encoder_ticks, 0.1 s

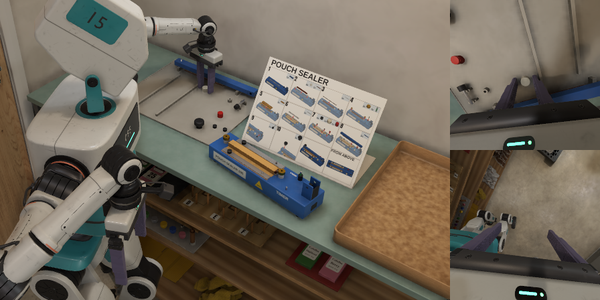R joints 160 78 -117 125 -53 116 -127, 260 -340 265, 0 0 -100, 0 -100 0, 128. L joints 80 109 -90 78 -84 81 24, 209 714 21, 0 0 -100, -83 56 0, 42. Torso joints 344. Base. Camera 581 -1134 1250, -12 77 -63, 98 18 3
3870,2934,720,3471,1448,3364,598,128,2955,3293,1025,2935,1088,2972,2324,42,344,0,0,2048

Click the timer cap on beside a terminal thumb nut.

3870,2934,720,3471,1448,3364,598,128,2955,3293,1025,2935,1088,2972,2324,11,344,0,0,2048
